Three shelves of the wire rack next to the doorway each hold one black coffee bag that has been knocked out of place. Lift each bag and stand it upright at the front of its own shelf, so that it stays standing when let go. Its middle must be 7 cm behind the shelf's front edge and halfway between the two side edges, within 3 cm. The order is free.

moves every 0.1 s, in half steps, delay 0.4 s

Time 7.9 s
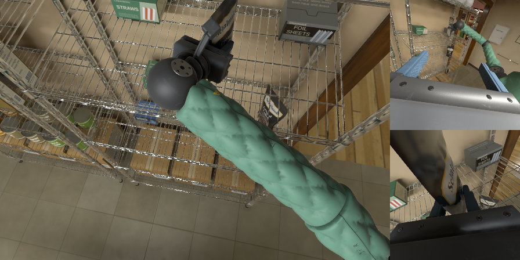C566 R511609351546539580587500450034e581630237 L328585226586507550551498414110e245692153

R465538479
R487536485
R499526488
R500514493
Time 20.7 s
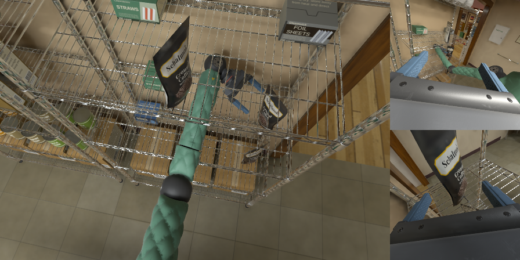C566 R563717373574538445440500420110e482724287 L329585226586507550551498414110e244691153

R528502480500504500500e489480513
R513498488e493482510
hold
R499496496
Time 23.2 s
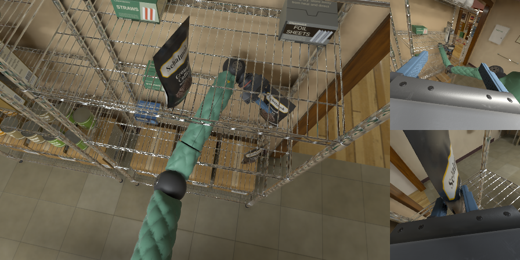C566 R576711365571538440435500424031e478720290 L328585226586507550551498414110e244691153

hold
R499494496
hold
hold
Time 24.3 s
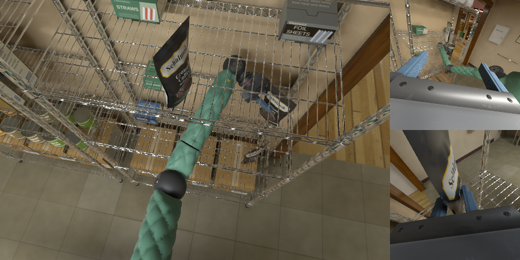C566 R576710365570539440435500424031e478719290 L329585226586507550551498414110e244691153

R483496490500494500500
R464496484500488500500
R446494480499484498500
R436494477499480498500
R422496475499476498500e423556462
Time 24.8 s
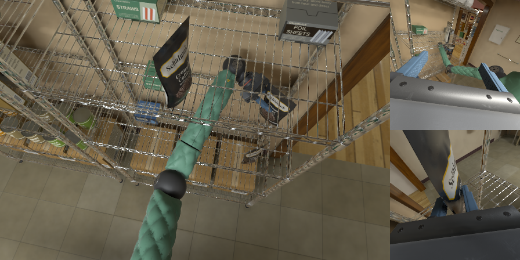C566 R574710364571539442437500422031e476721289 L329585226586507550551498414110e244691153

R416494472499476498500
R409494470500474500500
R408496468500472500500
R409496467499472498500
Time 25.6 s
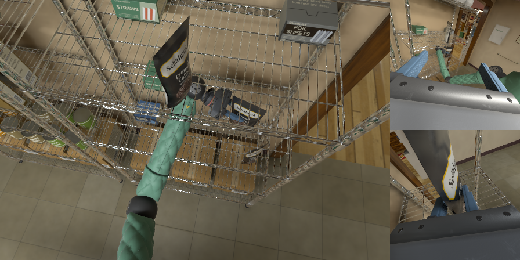C566 R541710354588538471469500405031e445747268 L328585226586507550551498414110e244691153

R409496470500472500500
R406496469499472498500
R409498470499474498500
R410504471500474500500
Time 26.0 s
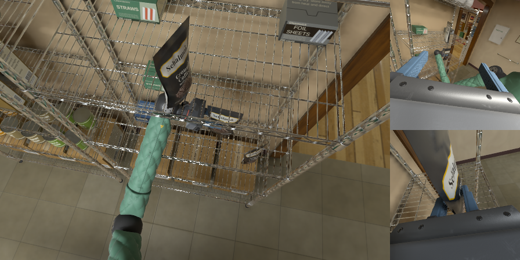C566 R520711348592538491490499400031e430756254 L328585226586507550551498414110e244691153

R420512474500476500500
R443524482500482500500
R470538489500490500500
R490538497
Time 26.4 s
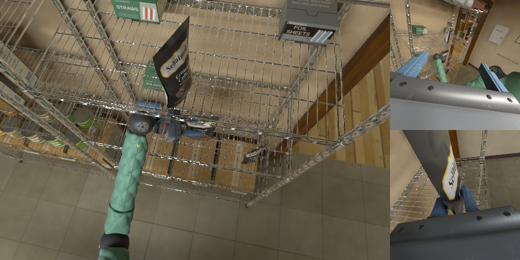C566 R500711342592538510511499401031e418762238 L328585226586507550551498414110e244691153

R500532500
R504516499
R503504498500500500500
hold
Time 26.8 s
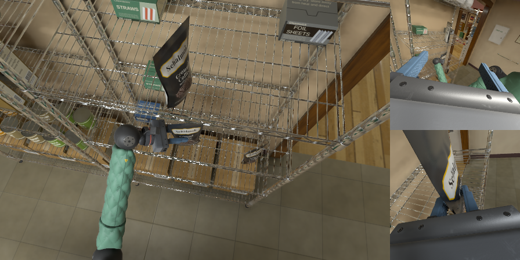C566 R491718340591538519520499402031e415766228 L328585225586507550551498414110e244691153

hold
R503498500500500500500
hold
hold
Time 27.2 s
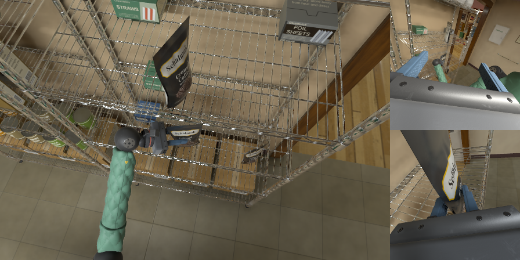C566 R490720340591537519521499402031e415767226 L328585225586507550551498414110e244691153

hold
R502498499500500500500
hold
hold
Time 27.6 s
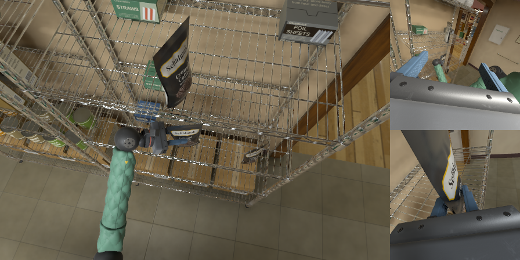C566 R490720340591537519521499402031e415767227 L328585226586507550551498414110e244691154

hold
R503498498500500500522
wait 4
Re515504507
R503500500500500503500e541514510
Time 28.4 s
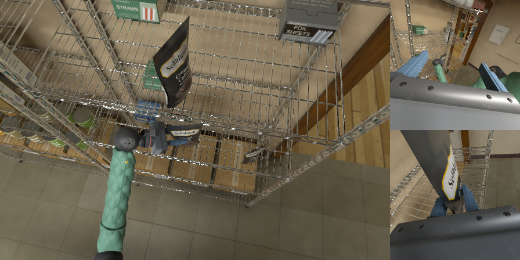C566 R490720340591537519521499402051e415767226 L328585225586507550551498414110e244691153

Re560518511
R504498499e566518509
Re567516508
Re567514511
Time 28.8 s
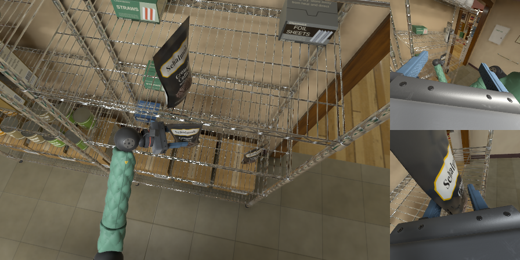C566 R490720340591537519521499402053e419769227 L328585225586507550551498414110e244691154

R502500499500500500540e561512510
R486502495500500500540e531506505
R469504491500500500540
R441500486500500500531
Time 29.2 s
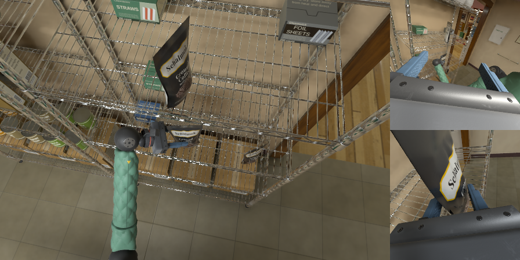C566 R490720340591538519521499402053e434773228 L328585225586507550551498414110e244691153

R420496479
R414484466503496493500
R428472456504490485500
R463458448506486478500
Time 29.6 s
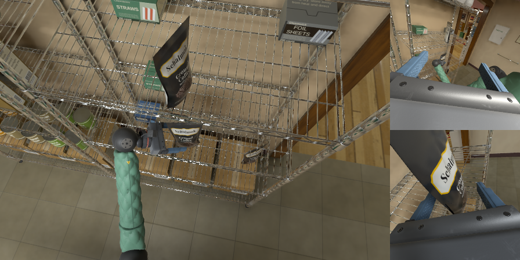C566 R485721339591538519521499402107e436774226 L328585226586507550551498414110e244691154

R492450441510482473500
R512452437511480470500e575534441
R520464436512480472500e590534433
R539496437510480480500
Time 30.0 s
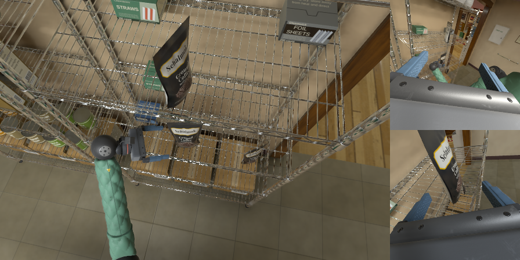C566 R468716331592530524526499403110e433777217 L328585226586507550551498414110e244691154

R557532439506482488500
R565558450502486496500
R570576460500490503500
R570584464499492506500e565506409
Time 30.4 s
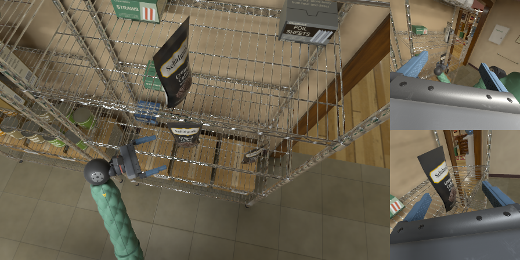C566 R470708317591509540540500408110e451785200 L328585225586507550551498414110e244691154

R570582467499494506500e561500414
R568582468497492507500e557496415
R567582466497492510500e554492417
R567580466496494508500
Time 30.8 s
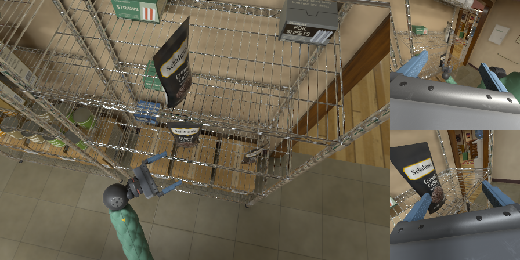C566 R484722307587507549549501413110e468788176 L328585225586507550551498414110e244691154

R569584470497494507500
R568586481497494507500
R569588492496496508500
R568588505494498509500
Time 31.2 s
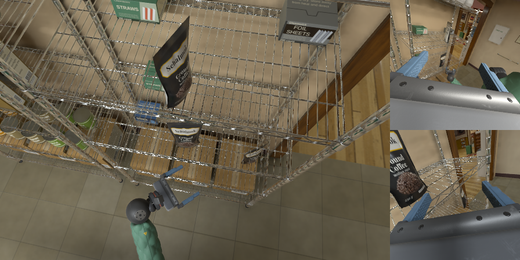C566 R496737301584511554554502416110e478787161 L328585225586507550551498414110e244691154

R566586516494500509500
R564584530495502506500
R560582543495504506500
R553576553493506507500
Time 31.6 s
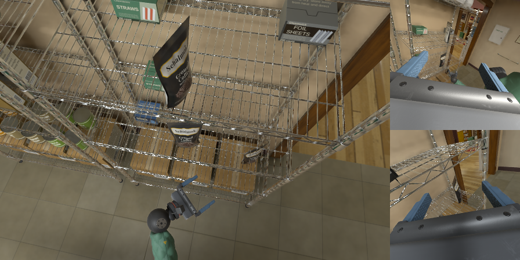C566 R513759296581517557557503418110e490783145 L328585225586507550551498414110e244691154

R552574561493508507500
R549570568493508507500
R546568568493508507500
R548568569495508506500
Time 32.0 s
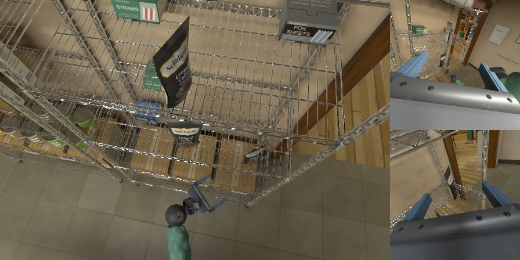C566 R526777304581523554555503417110e493783152 L328585226586507550551498414110e244691154

R545570569496508508500
R546568570494508509500
R545566569493508507500
R543562563495506506500
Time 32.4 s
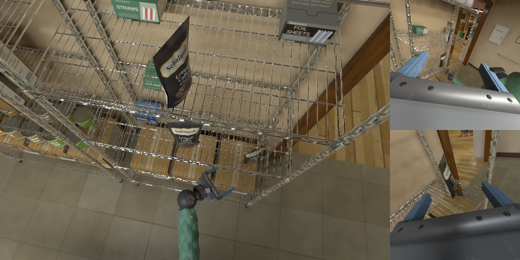C566 R536791317582529548550501414110e494785164 L328585226586507550551498414110e244691154

R538556556496506508500
R529542543
R518528529498504504500
R509510513
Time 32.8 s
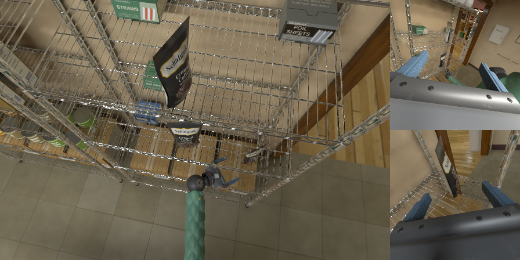C566 R547809334584536541544500410110e495784188 L328585226586507550551498414110e244691154

hold
R499496496
hold
R502496499
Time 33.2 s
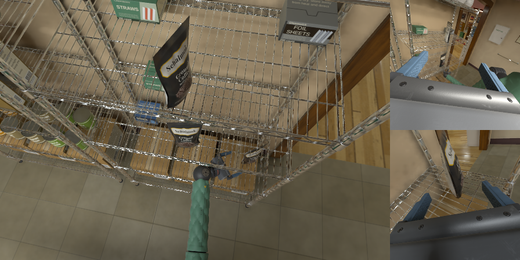C566 R553818343584539537541500409110e496782198 L329585226586507550551498414110e244691154

R511498505
R521500509
R538500515
R550500521
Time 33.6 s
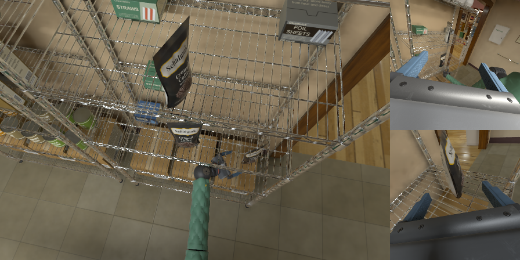C566 R553818343584540537541500409110e496782197 L328585226586507550551498414110e244691154

R555504522
R552504521500500500491
R550504521
R547502520502500499476e514484537
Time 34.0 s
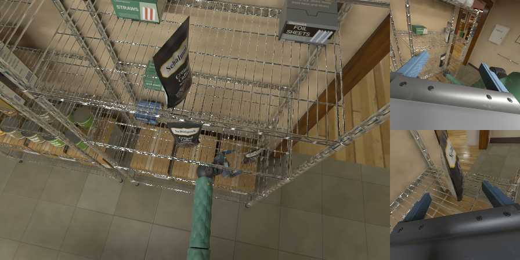C566 R560819346584539537541500409110e500780202 L328585226586507550551498414110e244691154

R538502515e508488531
R527498510
R515498504
hold
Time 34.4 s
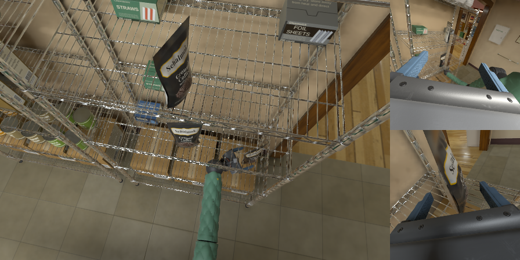C566 R571821351584539537541500409090e505777208 L329585226586507550551498414110e244691154

hold
R499496498500498500460
R499496498500500500460
R500496497500500500460
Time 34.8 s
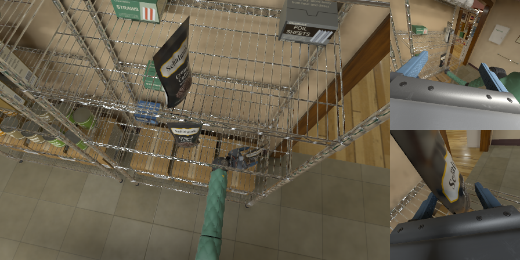C566 R576821353584539537540500409082e506776211 L328585226586507550551498414110e244691153

R499494498501500502460
R500496497500500500476
R499496498500500500500
hold
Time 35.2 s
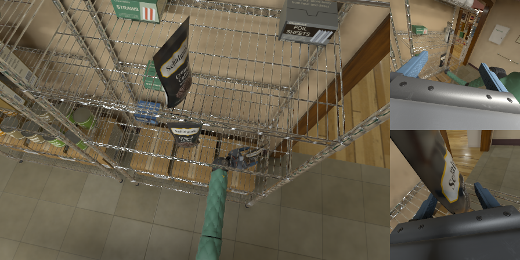C566 R576821353584539537541500409058e506776211 L328585226586507550551498414110e244691153

hold
hold
hold
R500486497
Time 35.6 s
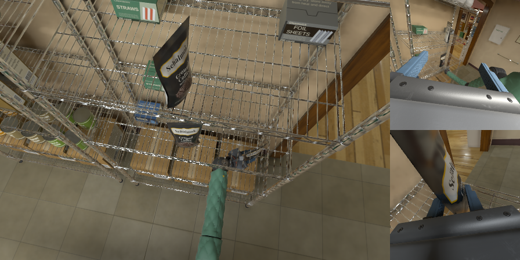C566 R576821353584539537541500409037e506776211 L328585226586507550551498414110e244691154

R500476497500500500493
R502460499500500500504
R499454498
R499456498502500499500
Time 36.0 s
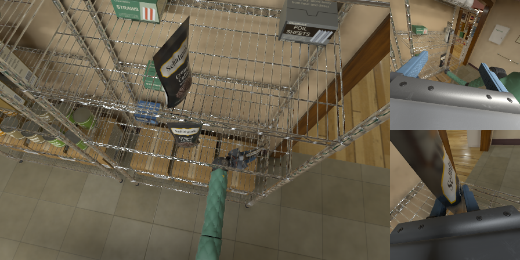C566 R576821353584539537541500409033e507776210 L329585226586507550551498414110e244691154

R499468498
R499480498
hold
hold
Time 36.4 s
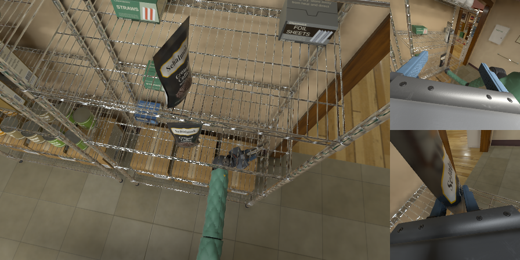C566 R576813353584540537541500409033e508776209 L329585226586507550551498414110e244691153

hold
hold
hold
R481494494500496500500
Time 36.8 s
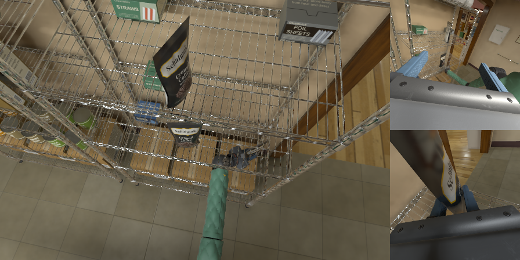C566 R576812353584539538541500409032e508776209 L329585226586507550551498414110e244691153

R460494492500492500500
R440496489502490499500
R425496485502488499500e472516471
R411494483500484500500e469518463
R401496483500482500500
